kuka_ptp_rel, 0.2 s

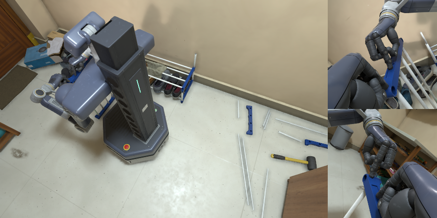R joints 38 32 -54 106 75 -71 -35, 426 12 582, 8 49 -87, 29 82 49, 0, tips 21 44 80, 17 52 126, 6 44 74, -10 40 67, -22 38 60. L joints 23 19 -10 110 69 -98 -46, 418 90 582, 12 -46 -88, -37 80 -48, 0, tips 21 -44 81, 17 -52 126, 7 -43 74, -10 -40 66, -23 -39 60. Torso joints 171. Base. Camera -592 334 1586, 31 -37 -88, -82 -56 -5

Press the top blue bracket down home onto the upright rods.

R: PTP_REL {A1 -0.76, A2 0.67, A3 0.25, A4 -0.60, A5 0.14, A6 0.41, A7 0.26}
R: SET_index({index_x 0.0, index_y -1.0, index_z -1.0})
L: PTP_REL {A1 -0.14, A2 0.96, A3 0.03, A4 -1.15, A5 0.08, A6 0.20, A7 -0.12}
L: SET_index({index_x 0.1, index_y 1.6, index_z -0.5})
